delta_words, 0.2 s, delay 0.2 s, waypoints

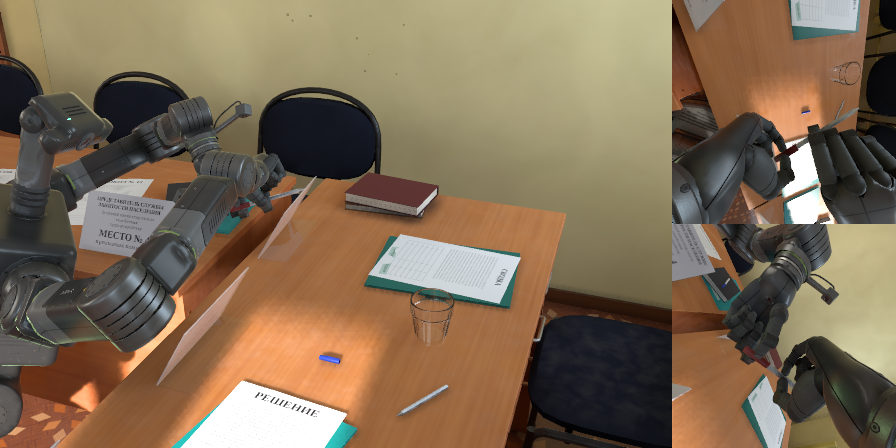R -130 595 1258, 40 83 38, -13 -36 92, 0, tips 19 37 106, 20 55 107, 6 44 65, -10 42 58, -22 41 53. L -192 609 1241, 30 26 -92, -26 -90 -34, 0, tips 18 -35 106, 19 -55 108, 6 -44 64, -10 -41 57, -21 -41 52. Camera 865, -1 46 89, 100 1 0

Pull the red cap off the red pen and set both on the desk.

R right 13 up 4 away 1 tipaway 0t500510495i500491495m500501498r500501498l500501498 L left 16 down 5 near 2 tipaway 1 cw 1t501487493i502513492m500499500r499497498l500500500
